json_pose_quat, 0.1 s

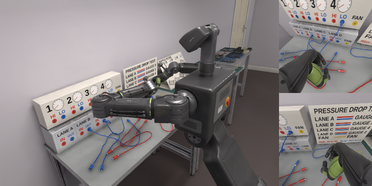R 487 -193 186, 12 58 -81, 94 -33 -10, 4, tips 18 33 106, 18 61 108, 6 43 74, -10 40 67, -21 39 60. L 405 34 154, 14 -48 -87, -75 -63 22, 4, tips 18 -33 106, 18 -61 108, 6 -43 74, -10 -40 66, -22 -39 60. Base. Camera -299 785 738, 62 -66 -42, -75 -66 -6
{"right": {"position": [0.487, -0.193, 0.186], "rotation": [0.215, -0.785, -0.537, -0.222], "gripper": 0.004, "thumb": [0.018, 0.033, 0.106], "index": [0.018, 0.061, 0.108], "middle": [0.006, 0.043, 0.074], "ring": [-0.010, 0.040, 0.067], "little": [-0.021, 0.039, 0.060]}, "left": {"position": [0.405, 0.034, 0.154], "rotation": [0.197, 0.886, -0.384, 0.167], "gripper": 0.004, "thumb": [0.018, -0.033, 0.106], "index": [0.018, -0.061, 0.108], "middle": [0.006, -0.043, 0.074], "ring": [-0.010, -0.040, 0.066], "little": [-0.022, -0.039, 0.060]}, "base": [0.000, 0.000, 0.000]}

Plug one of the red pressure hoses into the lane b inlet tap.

{"right": {"rotation": [0.214, -0.785, -0.537, -0.222], "thumb": [0.018, 0.033, 0.107], "ring": [-0.010, 0.041, 0.066]}, "left": {"position": [0.395, 0.001, 0.114], "rotation": [0.172, 0.847, -0.472, 0.173], "gripper": 0.005, "little": [-0.021, -0.039, 0.060]}}
